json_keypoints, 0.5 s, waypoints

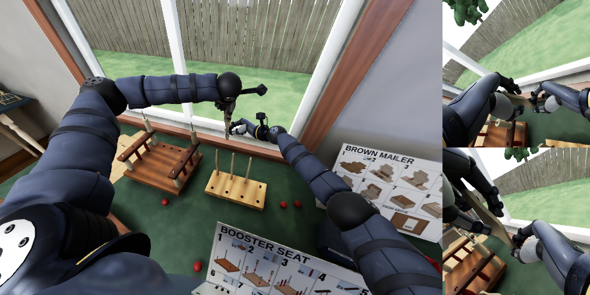R 632 227 232, -32 81 -49, 91 41 7, 3, tips 15 38 124, 23 56 125, 6 57 125, -10 43 56, -22 41 51. L 622 228 327, 13 6 -99, -87 -47 -14, 23, tips 15 -28 124, 24 -66 125, 6 -66 125, -10 -40 66, -22 -39 60. Base. Head 24 46. Camera 124 34 681, 64 29 -71, 41 -91 0
{"right": {"points": [670.5, 130.0, 291.6, 621.6, 222.3, 231.5, 642.6, 231.6, 233.1], "thumb": [15.1, 38.3, 124.4], "index": [23.5, 55.7, 125.1], "middle": [5.9, 56.9, 124.7], "ring": [-10.1, 42.6, 56.2], "little": [-21.7, 41.5, 51.3]}, "left": {"points": [606.4, 221.6, 445.7, 603.0, 218.3, 323.8, 640.6, 238.3, 329.8], "thumb": [15.1, -28.2, 123.9], "index": [23.8, -66.1, 125.2], "middle": [6.0, -66.2, 125.3], "ring": [-9.7, -40.3, 66.2], "little": [-21.5, -39.0, 59.8]}, "base": [0.0, 0.0, 0.000], "head": [0.426, 0.796]}

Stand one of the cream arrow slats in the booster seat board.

{"right": {"points": [670.5, 128.9, 292.3, 622.9, 221.8, 232.3, 641.2, 229.9, 233.7], "thumb": [17.2, 53.8, 119.0], "index": [21.8, 47.2, 122.0], "middle": [6.1, 50.1, 121.3], "ring": [-10.5, 42.1, 56.0], "little": [-21.3, 41.5, 51.2]}, "left": {"points": [605.8, 221.4, 445.7, 607.2, 220.6, 324.7, 635.1, 235.5, 329.1], "thumb": [15.2, -33.1, 124.9], "index": [23.8, -58.4, 125.3], "middle": [6.0, -58.3, 125.4], "ring": [-9.8, -40.2, 65.6], "little": [-21.1, -39.0, 59.0]}, "base": [-0.1, 0.0, 0.000]}
